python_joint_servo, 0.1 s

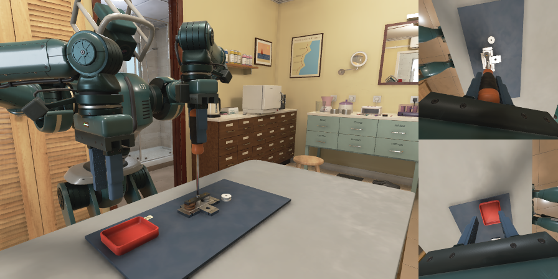R joints 107 46 -100 85 -78 93 -51, 515 -264 123, 0 0 -100, -100 -1 0, 45. L joints 112 -3 -99 56 -67 94 -53, 513 -51 180, 1 0 -100, 93 -35 1, 29. Torso joints 331. Base. Camera 905 -434 279, -67 72 -19, 73 68 0
right.servo_j([1.865, 0.799, -1.743, 1.491, -1.370, 1.629, -0.898])
right.gripper.move(0.045)
left.servo_j([1.949, -0.052, -1.724, 0.974, -1.169, 1.638, -0.922])
left.gripper.move(0.029)
torso.move(0.331)
base.move(0.000, 0.000, 0.000)

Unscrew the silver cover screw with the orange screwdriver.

right.servo_j([1.864, 0.796, -1.743, 1.486, -1.370, 1.630, -0.900])
left.servo_j([1.965, -0.051, -1.768, 0.990, -1.135, 1.612, -0.390])
left.gripper.move(0.000)
